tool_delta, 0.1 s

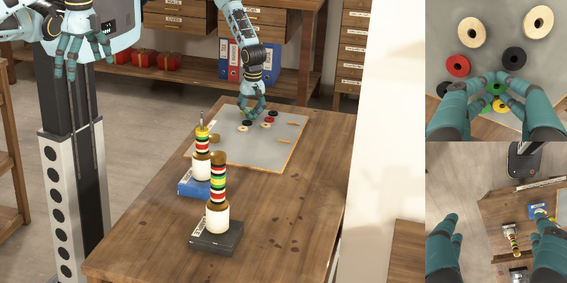R -287 501 1305, 0 100 0, 52 0 86, 112, tips 19 -66 131, 19 66 131, -19 66 131, -19 -66 131. L 144 926 1947, 0 100 0, -98 0 -19, 0, tips 20 7 128, 19 -8 129, -19 -11 129, -19 13 130. Base. Camera 953, 0 47 88, 100 -1 0

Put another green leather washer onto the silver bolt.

R500500500t500500500i500500500m500500500r500500500 L503502486500500500500t499491496i500518490m500520490r500481490 B500500500
